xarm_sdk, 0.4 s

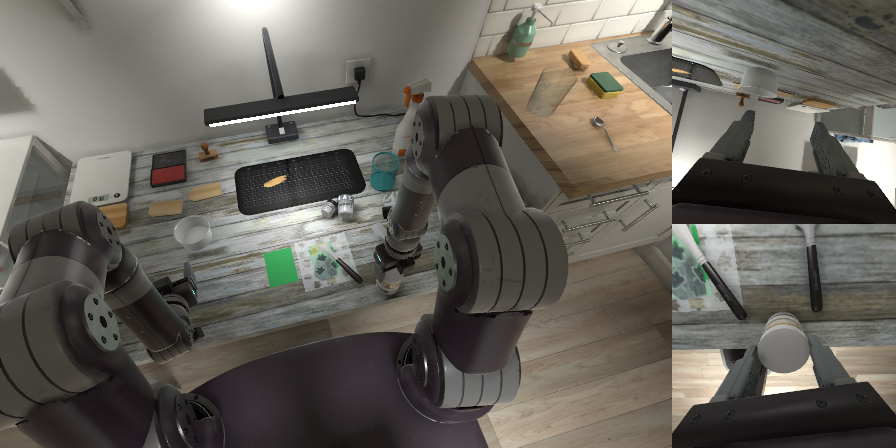R 331 -241 90, 1 -1 -100, 17 -99 1, 62. L 427 274 127, 85 19 -49, -22 98 0, 72. Camera 10 -17 868, 53 -13 -84, -24 -97 0
right.set_servo_cartesian([331.1, -241.0, 90.0, 179.3, -0.4, 9.8])
right.set_gripper_position(557)
left.set_servo_cartesian([427.3, 274.3, 126.8, -180.0, 60.4, -167.3])
left.set_gripper_position(653)

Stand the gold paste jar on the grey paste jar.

right.set_servo_cartesian([331.1, -240.7, 88.3, 179.4, -0.3, 9.8])
right.set_gripper_position(720)
left.set_servo_cartesian([427.3, 274.1, 126.8, -180.0, 60.4, -167.3])
